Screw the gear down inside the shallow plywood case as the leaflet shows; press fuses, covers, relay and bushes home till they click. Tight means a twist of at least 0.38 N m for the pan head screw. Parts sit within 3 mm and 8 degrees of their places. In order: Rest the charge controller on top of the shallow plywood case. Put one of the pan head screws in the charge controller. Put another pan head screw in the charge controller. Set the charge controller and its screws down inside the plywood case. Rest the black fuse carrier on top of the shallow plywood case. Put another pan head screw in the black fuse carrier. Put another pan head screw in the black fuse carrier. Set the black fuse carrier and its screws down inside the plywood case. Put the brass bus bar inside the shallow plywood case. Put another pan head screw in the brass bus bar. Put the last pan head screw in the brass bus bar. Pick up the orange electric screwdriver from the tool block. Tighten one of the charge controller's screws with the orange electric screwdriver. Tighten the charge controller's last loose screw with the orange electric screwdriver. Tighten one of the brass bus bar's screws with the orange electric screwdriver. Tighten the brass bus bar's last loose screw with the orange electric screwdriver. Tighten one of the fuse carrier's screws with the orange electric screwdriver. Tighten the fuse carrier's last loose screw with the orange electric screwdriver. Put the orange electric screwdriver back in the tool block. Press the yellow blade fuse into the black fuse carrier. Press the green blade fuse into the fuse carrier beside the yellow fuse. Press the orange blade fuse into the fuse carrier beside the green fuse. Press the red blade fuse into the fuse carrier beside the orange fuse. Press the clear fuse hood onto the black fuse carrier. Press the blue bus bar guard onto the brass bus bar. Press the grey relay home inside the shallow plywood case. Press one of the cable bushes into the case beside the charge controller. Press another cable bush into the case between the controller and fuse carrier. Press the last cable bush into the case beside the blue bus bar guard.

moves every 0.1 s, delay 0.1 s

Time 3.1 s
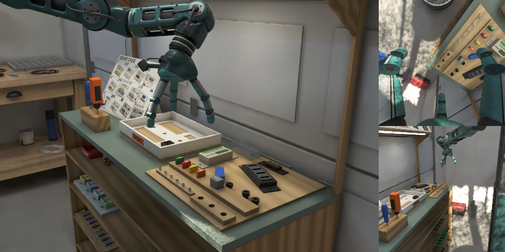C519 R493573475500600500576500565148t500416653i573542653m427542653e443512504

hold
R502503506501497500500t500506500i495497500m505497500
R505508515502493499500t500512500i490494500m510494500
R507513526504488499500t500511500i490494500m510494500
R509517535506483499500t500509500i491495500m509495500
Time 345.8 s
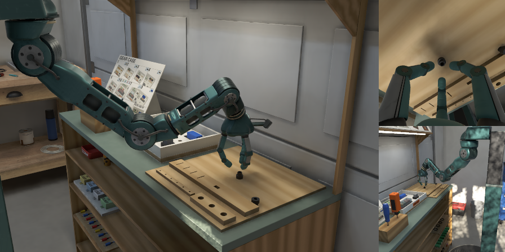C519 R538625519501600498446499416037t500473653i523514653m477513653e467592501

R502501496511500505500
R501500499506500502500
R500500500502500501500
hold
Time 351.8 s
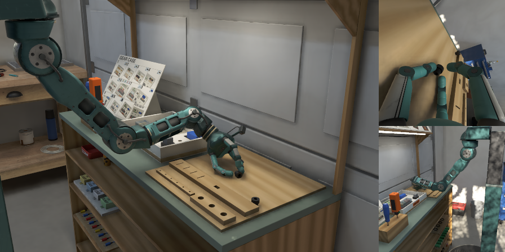C519 R536631523539539417430454446028t500477652i519511652m480511653e445606527

R498481504503500501500t500496500
R500484499510501505500
R502490494518501509500
R504494492523500511500
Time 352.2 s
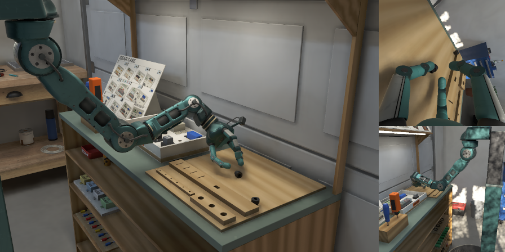C519 R536625523535553423433458440036t500473652i523513653m477513653e448605526

R504497492525500512500
R504498491526500512500
R504499491527500512500
R505499491527500512500
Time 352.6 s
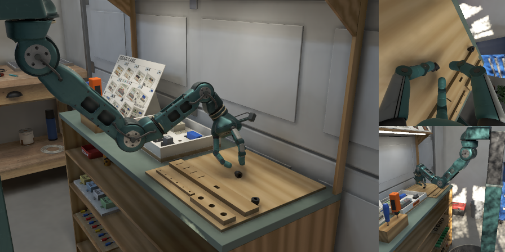C519 R537625520524583450439472426036t500473652i523513653m477513653e456601517

R505500491527500513500
R504501490527500513500
R504502490526500512500
R504502492524500511500
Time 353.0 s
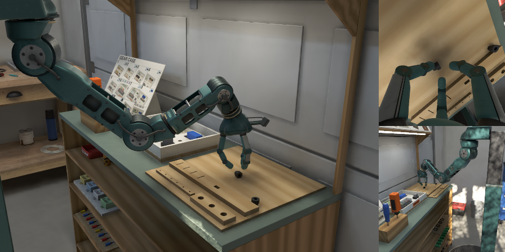C519 R538626517506599486443492418036t500473652i523513653m477513653e465595505

R503501494521500509500
R502501495516500507500
R502501496511500505500
R501501498506500503500
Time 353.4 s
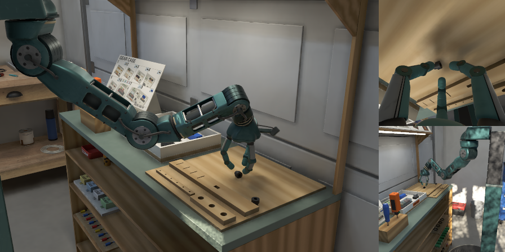C519 R539626515495599511443506418036t500473652i523513653m477513653e469590497

hold
hold
hold
R500506502498503499500
R500511503497505498500
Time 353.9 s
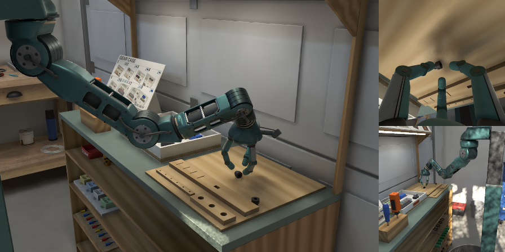C519 R539626515494599512442507419036t500473652i523513653m477513653e469590497

R500514503497504499500
R500513501t500503500i497498500m503498500
R500511500t500505500i495497500m505497500
R500508500t500505500i495497500
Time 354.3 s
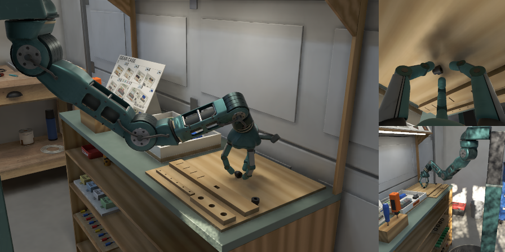C519 R539632516496599509438505421034t500475652i522513653m478513653e467593498

R500504500t500505500i495497500m505497500
Rt500502499i496498498m504498498
R500501500t500507497i490494495m510494495
Rt500512494i484491491m516491491
